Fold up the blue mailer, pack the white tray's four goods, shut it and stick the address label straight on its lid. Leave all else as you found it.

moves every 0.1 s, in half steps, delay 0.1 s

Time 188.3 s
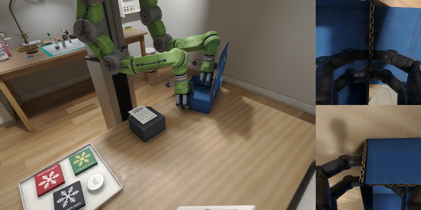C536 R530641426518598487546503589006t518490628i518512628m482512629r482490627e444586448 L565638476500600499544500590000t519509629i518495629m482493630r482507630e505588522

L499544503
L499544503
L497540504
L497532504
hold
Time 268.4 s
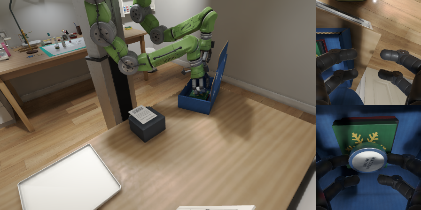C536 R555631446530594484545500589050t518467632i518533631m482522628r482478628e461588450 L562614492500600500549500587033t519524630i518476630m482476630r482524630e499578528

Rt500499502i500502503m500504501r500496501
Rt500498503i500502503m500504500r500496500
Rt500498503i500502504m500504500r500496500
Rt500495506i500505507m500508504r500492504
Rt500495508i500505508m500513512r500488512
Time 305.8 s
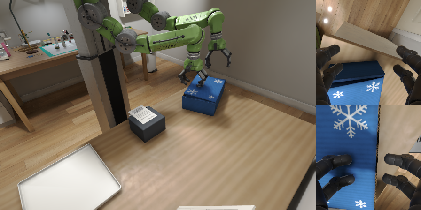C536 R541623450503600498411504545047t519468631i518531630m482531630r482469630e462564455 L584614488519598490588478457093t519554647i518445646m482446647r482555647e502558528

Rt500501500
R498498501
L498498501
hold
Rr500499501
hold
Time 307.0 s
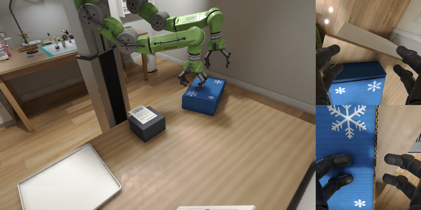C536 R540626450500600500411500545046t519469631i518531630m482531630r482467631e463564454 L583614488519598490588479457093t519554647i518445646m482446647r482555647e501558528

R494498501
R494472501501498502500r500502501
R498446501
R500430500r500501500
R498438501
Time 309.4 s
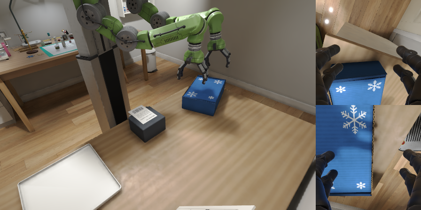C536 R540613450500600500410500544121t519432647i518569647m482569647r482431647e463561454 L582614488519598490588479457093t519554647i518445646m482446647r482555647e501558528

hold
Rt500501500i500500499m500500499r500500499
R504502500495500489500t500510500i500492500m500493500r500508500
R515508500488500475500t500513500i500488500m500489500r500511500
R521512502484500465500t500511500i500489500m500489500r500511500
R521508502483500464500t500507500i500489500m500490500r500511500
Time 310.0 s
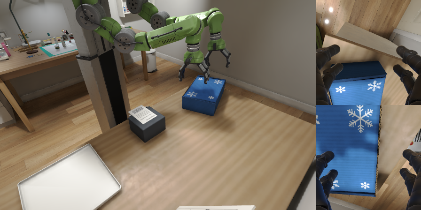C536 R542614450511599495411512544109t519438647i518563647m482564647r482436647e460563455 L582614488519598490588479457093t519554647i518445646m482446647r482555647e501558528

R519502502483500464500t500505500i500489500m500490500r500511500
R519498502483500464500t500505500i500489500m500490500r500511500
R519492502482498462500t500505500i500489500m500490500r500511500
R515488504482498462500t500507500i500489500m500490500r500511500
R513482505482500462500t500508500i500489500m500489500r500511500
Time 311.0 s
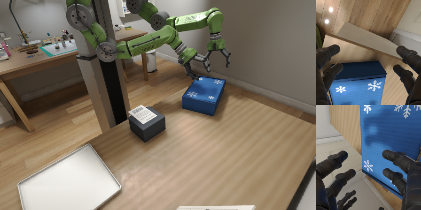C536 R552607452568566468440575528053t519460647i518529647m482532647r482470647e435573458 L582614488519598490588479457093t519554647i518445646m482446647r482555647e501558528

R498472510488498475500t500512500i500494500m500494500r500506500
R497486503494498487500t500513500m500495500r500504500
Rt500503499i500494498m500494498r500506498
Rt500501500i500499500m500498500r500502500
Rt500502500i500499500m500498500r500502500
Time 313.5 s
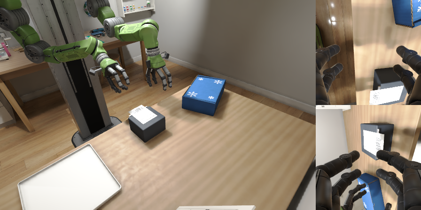C536 R457602418557554438464584539027t519479646i518521646m482521647r482479647e344575470 L497615439513598484565479427093t519554647i518445646m482446647r482555647e437558507

hold
hold
hold
hold
R514520491
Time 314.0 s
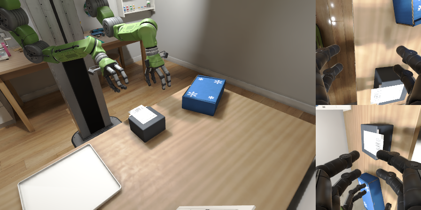C536 R455602419557553438464585539027t519479646i518521646m482521647r482479647e343575470 L496614440514598484565479427093t519554647i518445646m482446647r482555647e437558507

R523538481
R527548476
R528544479
R517526488
R504508496
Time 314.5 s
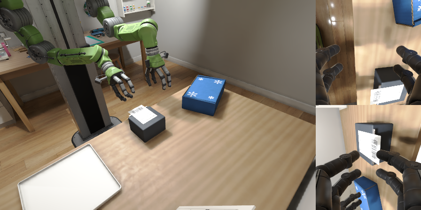C536 R462612414557553438464585539027t519479646i518521646m482521647r482479647e350575468 L496614439514598484565479427093t519554647i518445646m482446647r482555647e437558507

R499500501500500500500
hold
R499502501
R504520493500502500500
R512538484
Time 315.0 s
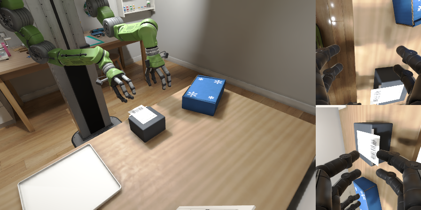C536 R462613413557553438464585539027t519479646i518521646m482521647r482479647e351575468 L496614440514598484565479427093t519554647i518445646m482446647r482555647e437558507

R518546481500504500500
R516544482
R516532482
R514518483
R514508483
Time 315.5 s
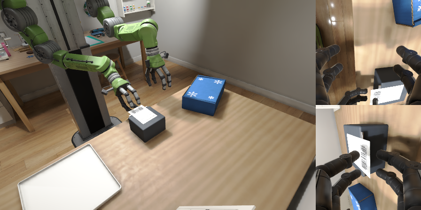C536 R467623409556553436465585540027t519479646i518521646m482521647r482479647e358574466 L497614439514598484565479427093t519554647i518445646m482446647r482555647e437558507

R512506484500500500500
R508502488
R501500496
hold
Rt500502500i500498500m500497500r500503500
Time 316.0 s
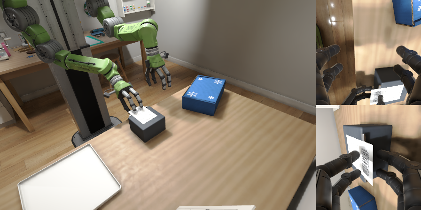C536 R470625405555553436465585540027t519479646i518521646m482521647r482479647e362573464 L497614439514598484565479427093t519554647i518445646m482446647r482555647e437558507

Rt500504500i500495500m500495500r500505500
Rt500504500m500495500r500505500
Rt500504500i500495500m500495500r500505500
Rt500504500i500495500m500495500r500505500
Rt500504500i500495500m500495500r500505500
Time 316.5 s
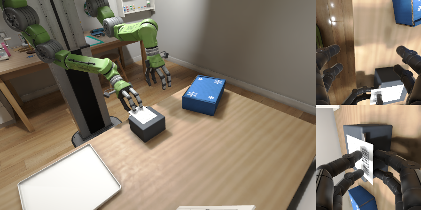C536 R470625405556553436465585540016t519484646i518516647m482516647r482484647e362573464 L496614440514598484565479427093t519554647i518445646m482446647r482555647e437558507

Rt500504500i500495500m500495500r500505500
Rt500504500i500495500m500495500r500505500
Rt500504500i500495500m500494500r500505500
Rt500504500i500495500m500494500r500505500
Rt500504501i500495500r500500499
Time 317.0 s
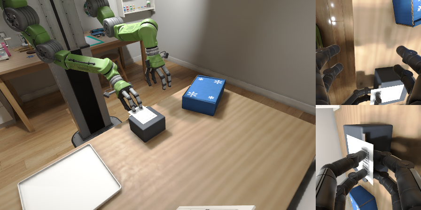C536 R470625405556553436465585540003t519490646i518509647m482508647r482491647e362573464 L496614440514598484565479427093t519554647i518445646m482446647r482555647e437558507

Rt500501500i500498499m500497499r500503499
Rt500504498i500494497m500493496r500509496
Rt500507496i500489494m500488494r500514494
Rt500509495i500487494m500487493r500515493
Rt500508496
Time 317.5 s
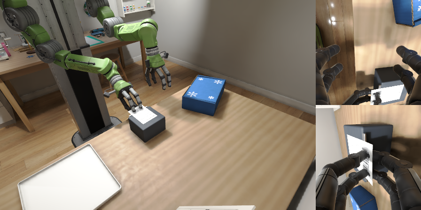C536 R470624405556553436465585540000t519492646i518506646m482506646r482492647e362573464 L496614440514598484565479427093t519554647i518445646m482446647r482555647e437558507

Ri500489495
Rr500514494
hold
R496502502
R490496507
R485486516
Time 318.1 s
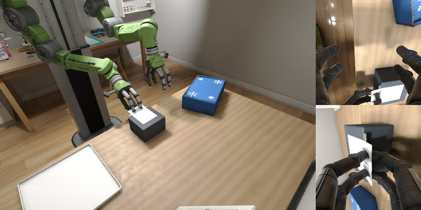C536 R470624405556553436465585540000t519492646i518505646m482505646r482492646e362573464 L496614440514598484565479427093t519554647i518445646m482446647r482555647e437558507

R477478525
R474466528m500490496
R474458528
R474450528
R473440529
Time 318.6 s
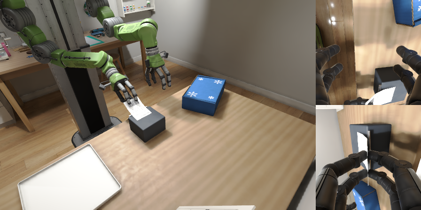C536 R465618411556553436465585540000t519493646i518505646m482505646r482493646e355574467 L496614440514598484565479427093t519554647i518445646m482446647r482555647e437558508

R471432534
R469422537
R469420537
R480446522
R492478509
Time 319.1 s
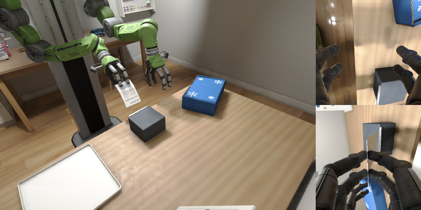C536 R457600419556553436465585540000t519493646i518505645m482505646r482493646e346574469 L497614439513598484565479427093t519554647i518445646m482446647r482555647e437558507

hold
hold
hold
hold
B501502501
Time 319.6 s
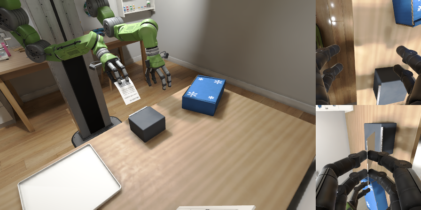C536 R457597420556553436465585540000t519493646i518505645m482505646r482493646e346574470 L497614439514598484565479427093t519554647i518445646m482446647r482555647e437558507

B505509502
B510519504
B515529507
B520538509
B525546511
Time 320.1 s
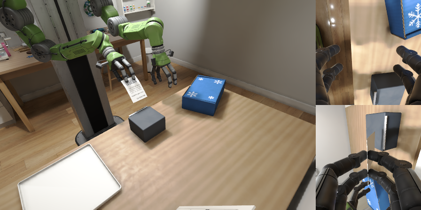C536 R464597423557553437465585540000t519493646i518505645m482505646r482493646e354574471 L503613442514598484565479427093t519554647i518445646m482446647r482555647e445558510

B528553512
R501500501 B529557514
B531560515
Rt500508496i500491496 B532561515
B531560514
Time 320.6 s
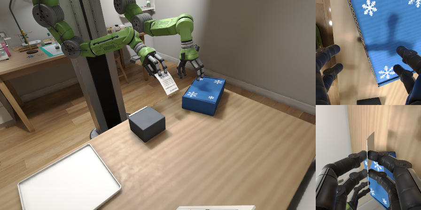C536 R500597435559553440463585538000t519493646i518505645m482505646r482493646e387574478 L539614457514598485569479430093t519554647i518445646m482446647r482555647e475558521

B530557513
B528553513
B525547512
B520540510
B516531507
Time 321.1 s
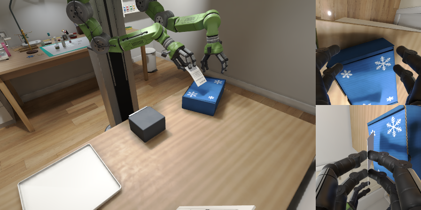C536 R539597451562553443460585536000t519493645i518505646m482505646r482493646e420574487 L577615475515598485572479434093t519554647i518445646m482446647r482555647e507558535

B511521505
B506511503
hold
hold
hold
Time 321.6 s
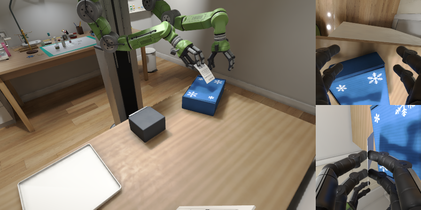C536 R548597456563553443460585535000t519493645i518505646m482505646r482493646e431574491 L585614480515598486573479435093t519554647i518445646m482446647r482555647e517558540

hold
hold
hold
hold
hold
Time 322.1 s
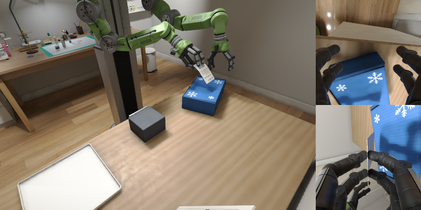C536 R548597455563553443460585535000t519493645i518505646m482505646r482493646e431574491 L585614480515598486573479435093t519554647i518445646m482446647r482555647e517558539

hold
R500504482500484500500 L509476467490490498500
R507512465500468500500 L524456435482482494500
R509520461502464499500 L532444421479478494500
R509524467500470497500 L531446422478476495500
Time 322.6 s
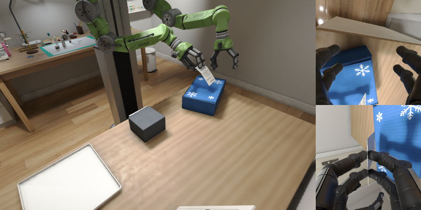C536 R549599451570554453455584530000t519493645i518505646m482505646r482493646e429574490 L588609471519596480578473443093t519554647i518445646m482446647r482555647e519557537

R506532476499482498500 L527446423476476494500
R505538488500494500500 L519452424476478494500
R502538499503498503500 L498470423483486496500
R497534503504500507500 L476488421493494498500
R491530505506500510500 L457504418
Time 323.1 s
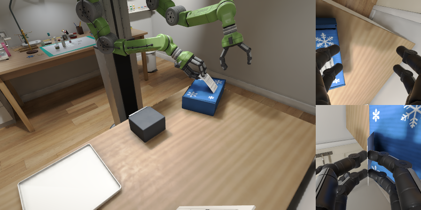C536 R551608447574555461451584525000t519493645i518505646m482505646r482493646e429575489 L593598450527591468585462463093t519554647i518445646m482446647r482555647e524552527

R488528505507500512500 L450512419
R487526506507500515500 L448520432
R487524506509500516500 L449526449
R492514506506500510500 L453536469
L457538486
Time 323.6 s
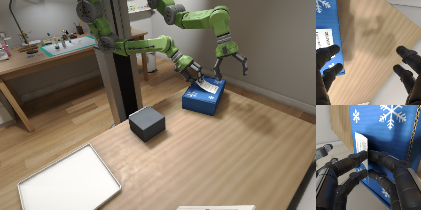C536 R548616448567566465442575531000t519493645i518505646m482505646r482493646e431574489 L580603432527591469585462463093t519554647i518445646m482446647r482555647e521549517

L473524496
hold
R498498501
hold
hold
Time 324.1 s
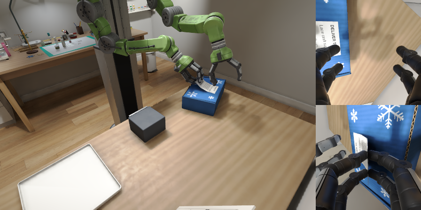C536 R548616449566567466441575531000t519493645i518505646m482505646r482493646e431574489 L576608430528591468585461463093t519554647i518445646m482446647r482555647e519551516

Ri500492496m500490496r500514493
hold
R500498503 L500498503
hold
hold
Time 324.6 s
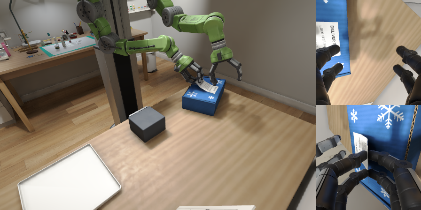C536 R548616449566566466441575531000t519493645i518505645m482505646r482493646e431574489 L576608430527591468585461463093t519554647i518445646m482446647r482555647e519551516

hold
R497498500500498500500 L492504499
R496498498500496500500 L485510497
R496498498500494500500 L486522499
R496498498 L491532502
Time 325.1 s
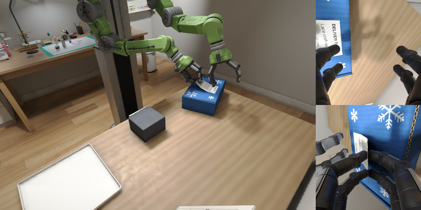C536 R548616449567567467440575530000t519493645i518505645m482505646r482493646e431574489 L575609430527591468585461463093t519554647i518445646m482446647r482555647e518551516

R496498498500498500500 L494536505
L497530503
L498518501
Rt500506497i500494497m500493497r500511495
Rt500502499i500498499m500498499r500504498 Li500500501
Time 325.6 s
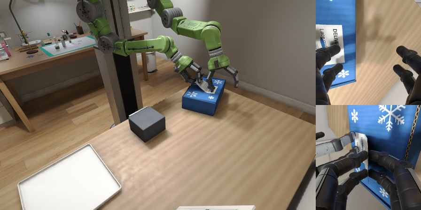C536 R548616448567567468440575529000t519493645i518505646m482505646r482493646e431574489 L574616430527591468585462463092t519554647i518446646m482446647r482555647e518553516

Rt500499500i500500499m500501500r500499500
Rt500498500i500501500m500501500
Rt500498500i500501500m500502500r500498500
Rt500498500i500502500m500503500r500498500
R500500503t500494500i500506500m500508500r500494500
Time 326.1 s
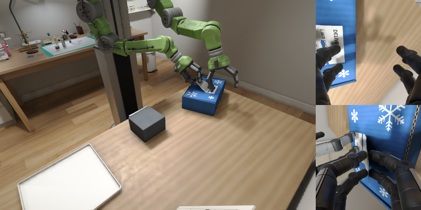C536 R548616448567567468440575529001t519491645i518507646m482507646r482491647e431574489 L574616430527591468585462463092t519554647i518446646m482446647r482555647e518552516

Rt500488501i500512501m500516500r500488500 Li500499501
Rt500491501i500511501m500517500
Rt500494501m500514499
R497498503i500504500m500509499
hold
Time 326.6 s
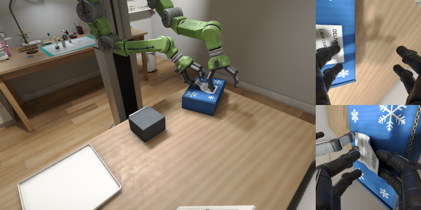C536 R548616448567567468440575529025t519480647i518520647m482524646r482479647e431574489 L574616430527591469585462463092t519554647i518446647m482446647r482555647e518552516

hold
Rm500501500
Rm500499500
R495498504m500498500
R491498505m500498500
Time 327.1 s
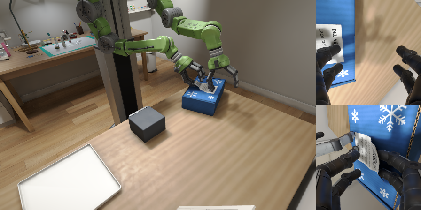C536 R548616448567567468440575529027t519479647i518521647m482526646r482479647e431574489 L574616430527591468585462463092t519554647i518446647m482446647r482555647e518552516

R484498509501498504500m500498500 Li500500499
R475500513502498506500m500498500
R464498517504500507500m500498500
R460496515504500507500m500498500
R455492506506500513500 Li500500501
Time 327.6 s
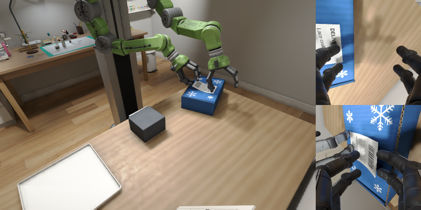C536 R543616450565569469438572530027t519479647i518521647m482523646r482479647e427574490 L574616430527591468585462463092t519554647i518446646m482446647r482555647e518552516

R452488496510500521500
R446480483513500528500
R442474471515500534500t500497500i500503500m500502500r500497500 L498500504
R440468456517500536500t500491500i500508500m500508500r500492500 L492480506
R440468444517500536500t500487500i500513500m500513500r500487500 L483460511
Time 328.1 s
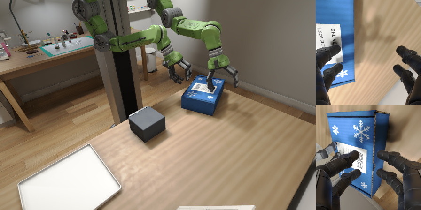C536 R529612448550583476425556535028t519478647i518522647m482522646r482478647e426572490 L574616430527591468585462463092t519554647i518446647m482446647r482555647e518553516

R441466432517500536500t500484500i500517500m500517500r500483500 L466458518
R440464428515502537500t500483500i500518500m500518500r500482500 L446474529
R440462425515502537500t500482500i500519500m500519500r500481500 L437492534
R444464430515500534500t500486500i500515500m500515500r500485500 L439504533
R464476454511500522500 L454518526
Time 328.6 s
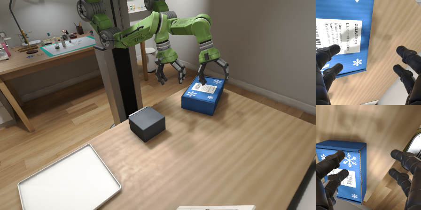C536 R511604429520598491412522542081t519451647i518548647m482548647r482452647e438566481 L562609436528591468585461463092t519554647i518446647m482446647r482555647e511558524

L472530516
L488534507
L495530504
L497518503
L500504503
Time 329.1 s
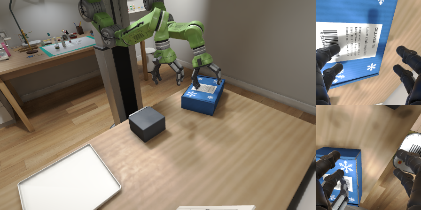C536 R508602426513599494411514542092t519446647i518554647m482554647r482446647e442562476 L557616439528591468585461463092t519554647i518446647m482446647r482555647e507562529

L503486500
R500500500 L510470497
L524470488
L534484485
L534498485
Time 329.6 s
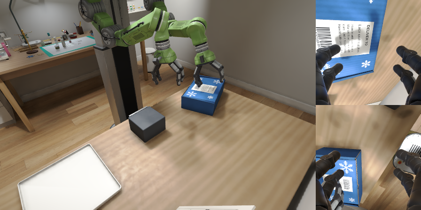C536 R508602425513599494411514543092t519446647i518554647m482554647r482446647e442562476 L561612437527591468585462463092t519554647i518446647m482446647r482555647e508560527

L525510489
L515522496
L506524498
L500516503
L498504501
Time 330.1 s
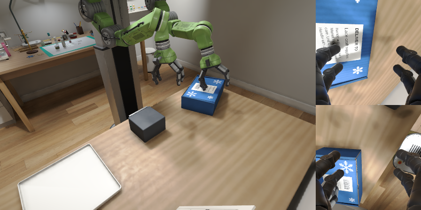C536 R508602425513599494411514542092t519446647i518554647m482554647r482446647e442562476 L566616434527591468585462463092t519554647i518446647m482446647r482555647e512558523

hold
L500504503
hold
hold
hold
Li500498500
hold
hold
hold
hold
hold
Li500498500
hold
hold
hold
hold
hold
Li500497500
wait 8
L497508503
L497510503
hold
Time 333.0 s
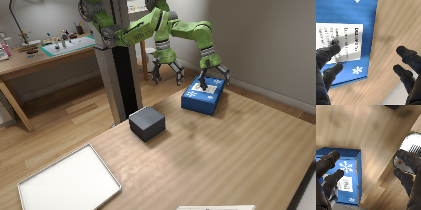C536 R508602426513599494411514542092t519446647i518554647m482554647r482446647e442562476 L566616434527591468585462463092t519554647i518446646m482446647r482555647e512558522

hold
Li500496501
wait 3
Li500495500
L498506504t500503500i500493500m500498500r500502500
L496480514t500508500i500486499m500492500r500508500
L493450526500500500500t500513500i500478498m500487500r500513500
